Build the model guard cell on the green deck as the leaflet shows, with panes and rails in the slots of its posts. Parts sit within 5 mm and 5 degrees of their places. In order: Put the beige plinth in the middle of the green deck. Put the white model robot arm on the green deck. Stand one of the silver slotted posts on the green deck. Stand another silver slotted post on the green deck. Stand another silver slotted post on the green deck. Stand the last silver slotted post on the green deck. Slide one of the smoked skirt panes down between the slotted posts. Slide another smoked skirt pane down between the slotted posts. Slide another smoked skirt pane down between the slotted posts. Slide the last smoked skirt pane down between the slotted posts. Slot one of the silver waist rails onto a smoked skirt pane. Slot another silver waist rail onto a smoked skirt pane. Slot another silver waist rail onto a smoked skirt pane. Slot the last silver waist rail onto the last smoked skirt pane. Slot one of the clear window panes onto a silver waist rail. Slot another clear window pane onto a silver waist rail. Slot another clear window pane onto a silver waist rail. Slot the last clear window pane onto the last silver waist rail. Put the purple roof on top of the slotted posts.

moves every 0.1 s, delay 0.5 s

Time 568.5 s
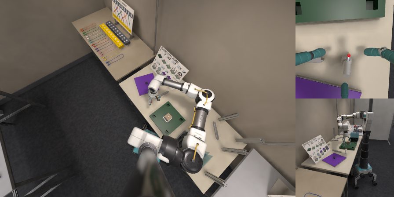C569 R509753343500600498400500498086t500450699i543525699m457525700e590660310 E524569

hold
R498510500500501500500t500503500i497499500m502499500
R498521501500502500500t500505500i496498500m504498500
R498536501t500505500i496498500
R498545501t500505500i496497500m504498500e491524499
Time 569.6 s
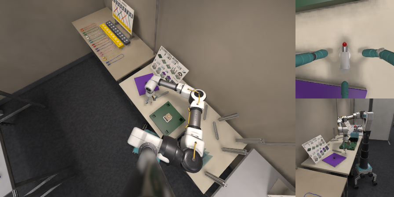C569 R506768346500600500400500504073t500458699i537521700m462522700e583669311 E524569

Rt500505500i496497500m505497500
Rt500505500i496497500m505497500
Rt500505500i495498500m505497500
Rt500505500i495498500m505497500
Rt500505500i495498500m505497500
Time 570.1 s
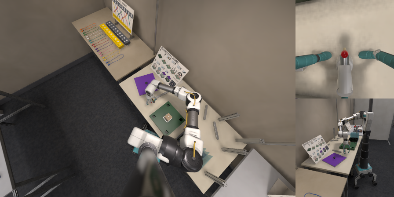C569 R506779346500600500400500504059t500465699i531518700m468518700e581676310 E524569

Rt500505500i496497500m505497500
Rt500505500i496497500m505497500
Rt500505500i496497500m505497500
Rt500505500i495497500m505497500
Rt500501500i499500500m501499500
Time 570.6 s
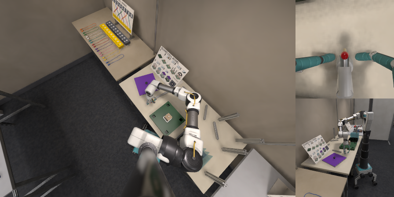C569 R506780346500600500400500504043t500473699i525515700m476514700e581676310 E524569

Rt500507497i490494496m510494496
Rt500515495i480488492m520488492
Rt500521493i473484489m527485489
hold
Ri474486490
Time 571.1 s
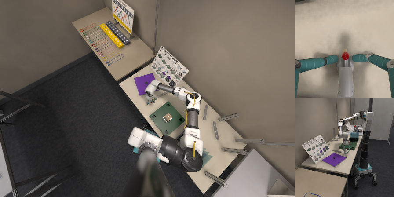C569 R506780346500600500400500504031t500479700i520512700m482511700e581676310 E524569

hold
Rt500518494
hold
R499495500
R499487500
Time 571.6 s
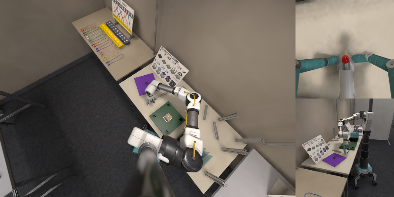C569 R506780346500600500400500504027t500482698i519511699m484510699e581676310 E524569

R500479498500497500500
R502475495500492500500
R505475492500486500500
R508478490500481499500
R510481488500477499500
R510484487499475500500
R511486487499475500500
R512487487499475500500
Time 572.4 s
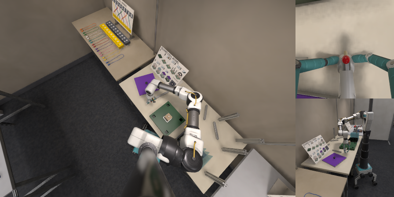C569 R506774346500600500400500499027t500482698i519511699m484510699e584672310 E524569

R511487486500475500500
R511488486500474500500
R511488486500474500500
R511489487500475499500
R511489487500475499500
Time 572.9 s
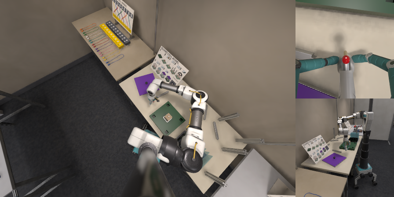C569 R511767341500600500405500468027t500482698i519511699m484510699e590667309 E524569

R510488487500475499500e513486495
R511489487499474500500e514487494
R510489486499474500500
R511489487499475500500
R511489487500475500500
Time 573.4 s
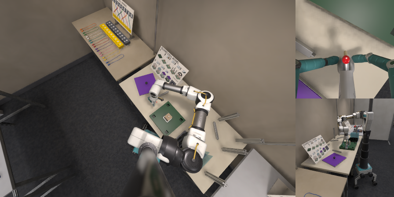C569 R516763336500600500422500437027t500482698i519511699m484510699e595662307 E524569

R511489487500475500500
R511489487500474500500
R510490486500474500500
R510490486500475499500
R510490486500475499500
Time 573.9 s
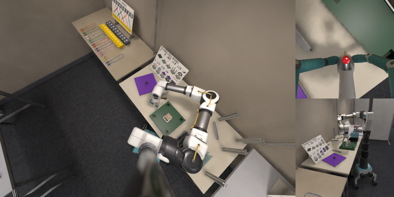C569 R521758330500600500452500413027t500482698i519511699m484510699e601657304 E524569

R511490487499475499500
R511490487499474500500
R511490487499474500500
R511490486500475500500e515489489
R511490486500475500500e512488490
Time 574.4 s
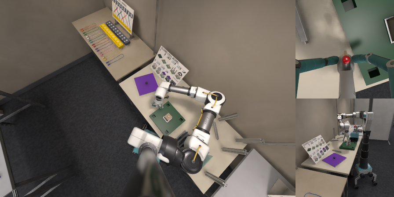C569 R525754325500600500485500401027t500482698i519511699m484510699e606653301 E524569

R510490486500475500500
R510489487499475500500
R510489487499474500500t500517494i473486489m526486489
R511490487500474500500
R511490487500474500500
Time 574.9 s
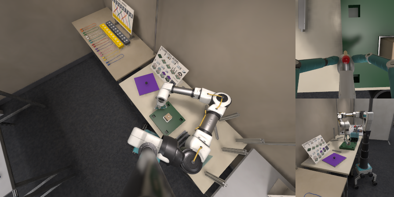C569 R530751321500600500517500401027t500482698i519511699m484510699e611650297 E524569

R511491487500475500500
R511490487500475499500
R510491487500475499500
R510491487500475499500
R510492486499475500500e514491485
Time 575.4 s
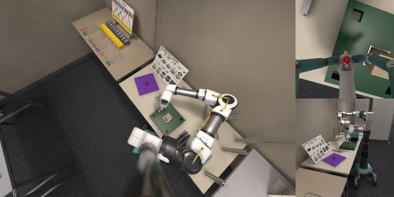C569 R535747315500600500553500415026t500482698i519511699m484510699e616646293 E524569

R511492486499475500500
R511492486499474500500
R511493487500474500500
R510493487500474500500
R510494487500475500500
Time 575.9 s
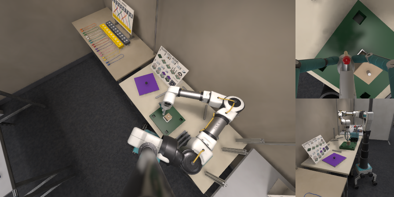C569 R540744310501600500579500438026t500482698i519511699m484510699e620643288 E524569

R510495487499475499500
R511497487499475499500
R511499487499475499500e512497484
R510503487500476500500e511498484
R509508487500477500500
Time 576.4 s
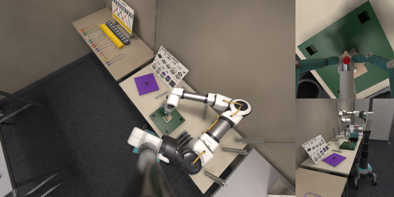C569 R544741306500600500594500467026t500482698i519511699m484510699e625641283 E524569

R507514490500482500500
R504519493500488500500
R501518497
R499512499
hold
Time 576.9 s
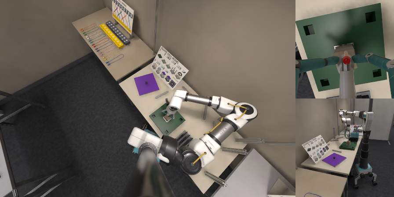C569 R549741301501600500600499500026t500482698i519511699m484510699e628640278 E524569

hold
Rt500516495i473486489m527486488
hold
hold
R498500498499501498500
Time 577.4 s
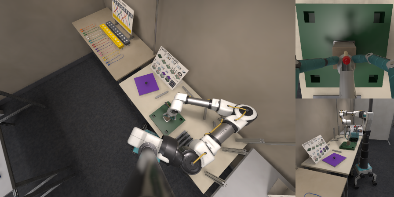C569 R550748299501600500599499514026t500482698i519511699m484510699e629643277 E524569

R497501498498503497500
R497502498498504496500
R497502498498504497500
R498502498
R498502498499501499500
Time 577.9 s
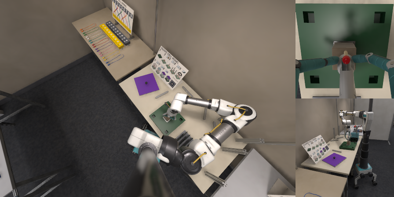C569 R550748299501600500599499514026t500482698i519511699m484510699e629643277 E524569

R499505499
R499507500
R499509500
R498509500
hold
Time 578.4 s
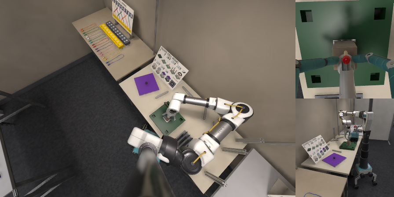C569 R550749298504600497599496510026t500482698i519511699m484510699e627644281 E524569

R498503499
hold
hold
hold
hold
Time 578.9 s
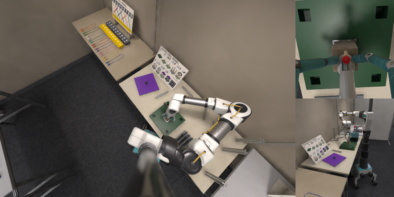C569 R550752298505600497599496510026t500482698i519511699m484510699e626646282 E524569

Rt500508498i485493495m514493495
R499498500t500499500i500500501m500500501
R499493500i501500500m499500500
R499487500t500499500i501501500m499501500
R498476500t500499500i501501499m499501499
R498466499t500498500i502501500m498501500e504479491
R498457499t500490501i507504500m491504500e504472489
R499452499t500485501i511506500m487507500
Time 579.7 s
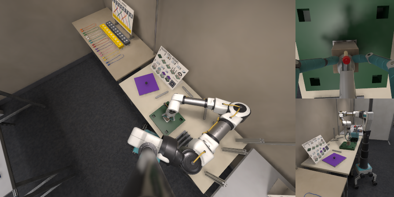C569 R550753298504600497599496510029t500480698i520512700m483511700e626646281 E524569

R499456499t500485501i511506500m487507500
R499465500t500491500
R498479499
R498489500
hold
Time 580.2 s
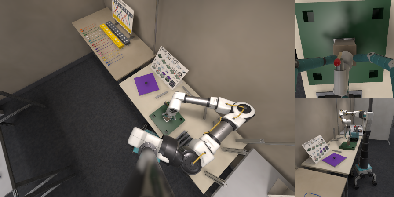C569 R550741298505600497599496510043t500473699i525515699m476514700e627638279 E524569

hold
hold
hold
hold
hold
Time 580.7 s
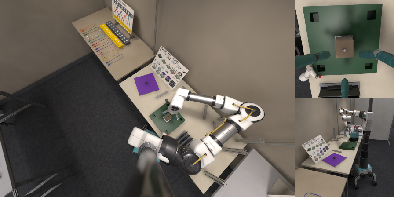C569 R550731298505600497599496510065t500461699i534519699m466520699e628633277 E524569

hold
hold
hold
hold
hold
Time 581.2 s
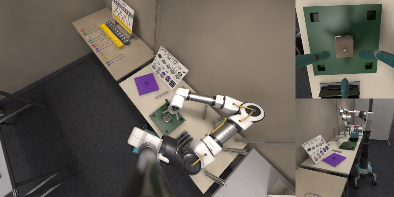C569 R550731298505600497599496510065t500461699i534519699m466520699e628633277 E524569

R499498499m500499500
R502490497t500501500i499499500m501499500
R508480494t500507499i491495499m509495499
R521473486500499500500t500502500i498499500m502499500
R535471479t500505499i495497499m506497499e530490440
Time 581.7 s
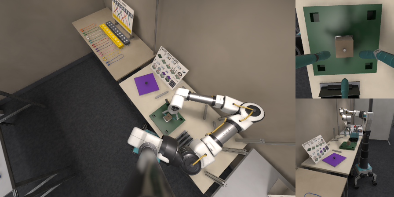C569 R550731298505600497599496510065t500461699i534519699m466520699e628633277 E524569

R548475472500498500500t500499501i502501501m498501501e537496420
R557480467500497500500e537507406
R561486464e533515396
R562490463500497500500
R562492463500497500500
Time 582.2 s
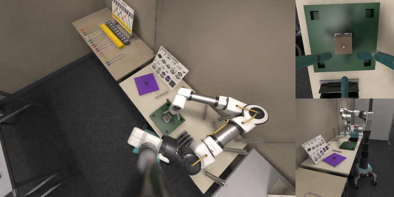C569 R556724295504600497599496510056t500465699i529517699m471517699e633630267 E524569

R562493463500497500500
R562493463499497500500
R562493464499497500500
R562493464499497500500
R562493463500497500500
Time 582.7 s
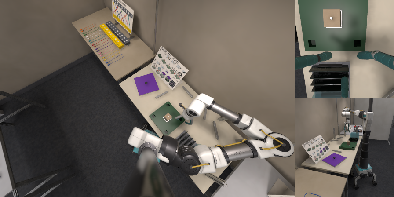C569 R577718284503600498599497514057t500465700i530517700m470517700e645635228 E524569

R563494463500497500500e468539427
R563494462500497499500e467537436
R562494463500497499500e468532448
R562494463499497500500e471520455
R562493464499497500500e475505463
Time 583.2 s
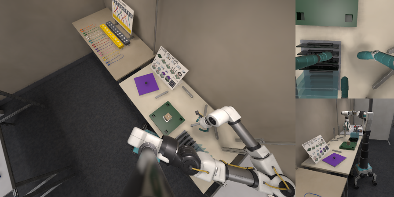C569 R602716270502600499598498518057t500465700i530517700m470517700e640651190 E524569

R563493463499497500500e477493466
R563493463500497499500e479488471
R563492464500497499500e483487477
R563493464500497499500e487489483
R564493464500497500500e492485489
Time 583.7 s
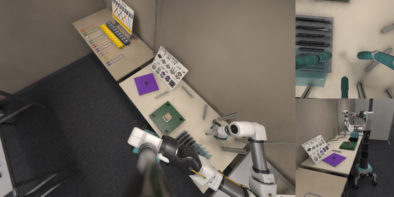C569 R628714256501600499598499522057t500465700i530517700m470517700e628662169 E524569

R564494464500497500500
R563496464500497500500
R558499466500497499500
R552502470500497499500
R540506477e504500505
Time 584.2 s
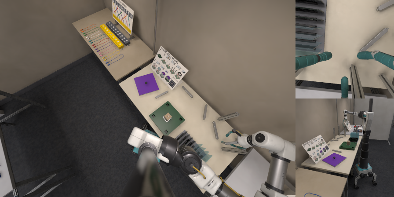C569 R656712241500600500596500526057t500465700i530517700m470517700e622657161 E524569

R527509485
R514508492
hold
hold
hold
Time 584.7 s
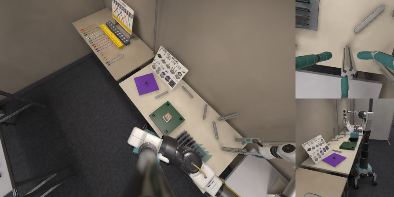C569 R678711229499600500595501530057t500465700i530517700m470517700e622653161 E524569

hold
hold
hold
R498498501
hold
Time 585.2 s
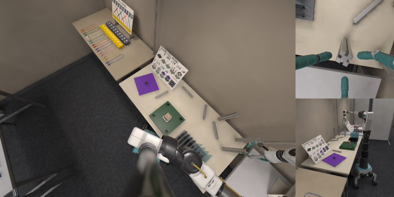C569 R683714226500600500595500530057t500465700i530517700m470517700e622654161 E524569

hold
R500507502
R501517502
R501530502
R500539501
R499545500e501505502
R499548500
R499544500
R499539500
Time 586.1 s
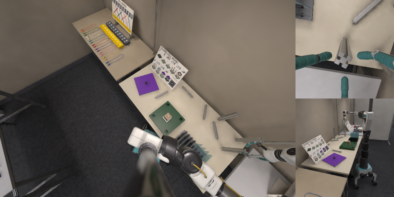C569 R684720226500600500595500531057t500465700i530517700m470517700e622654161 E524569

R498530500
R498522500
R498513500
hold
hold
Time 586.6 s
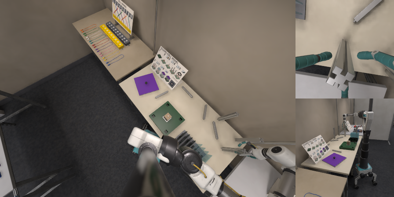C569 R684739226500600499595500530057t500465700i530517700m470517700e622656162 E524569

hold
hold
Rt500512500i489494500m511494500
hold
Rt500511500i489494500m511494500
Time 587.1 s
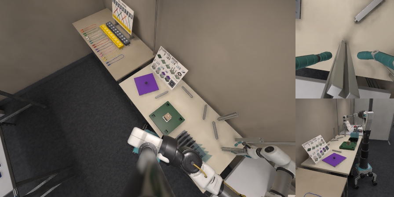C569 R684744226500600500595500530057t500465700i530517700m470517700e623655162 E524569

Rt500505500i491495500m509495500
Rt500504499i489494499m510494499
Rt500505499i488493499m512493498
Rt500507498i486492497m515492496
Rt500509497i483492495m517492495
Rt500511496i482493494m518493494
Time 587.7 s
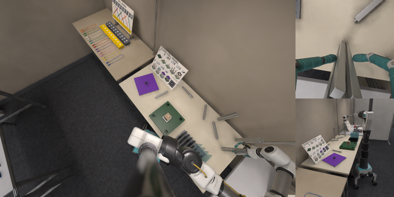C569 R684744226500600500595500530034t500476700i520512700m480512700e622656162 E524569

Rt500512495m518494494
hold
hold
hold
R498490500
R498480500e500503500
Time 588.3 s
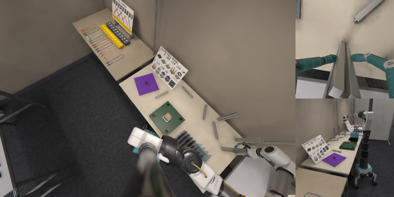C569 R684744226500600500595500530031t500477699i519510701m482510701e622656162 E524569

R494466503
R488456506500499500500
R473451513500498500500
R459453520e495499494
R446458526499497500500e497500497
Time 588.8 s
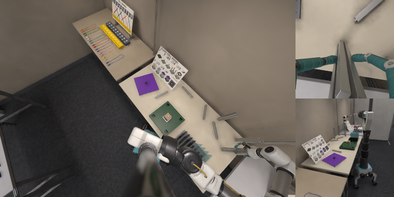C569 R684742226500600500595500530030t500479698i520510702m482511701e622655162 E524569

R440464529499496500500e499501499
R437470531499496500500e501499501
R435474531499496500500e503498503
R434476532499496500500e507498508
R434476532499496500500e510499511
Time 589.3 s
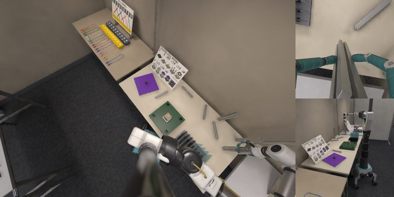C569 R671723233501600500594499533030t500479698i520510702m482511701e620654159 E524569

R434477532499496500500e514499517
R434477532499496501500e517498520
R434477532499496501500e521496526
R434477532499496501500e524494533
R434477532499496500500e527493540
